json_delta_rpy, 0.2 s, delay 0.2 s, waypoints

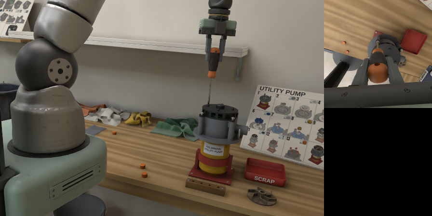R 565 -157 391, 1 1 -100, 57 -82 0, 31. Base. Camera -325 -480 448, 84 48 -25, 51 -86 7

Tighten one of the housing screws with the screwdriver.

{"arm": {"position": {"x": 1.4, "y": -2.0, "z": -3.1}, "rotation": {"roll": -0.5, "pitch": -0.2, "yaw": -55.4}, "grip": 0.20}, "base": {"forward": 0.0, "left": -0.2, "turn_left": 0.0}}
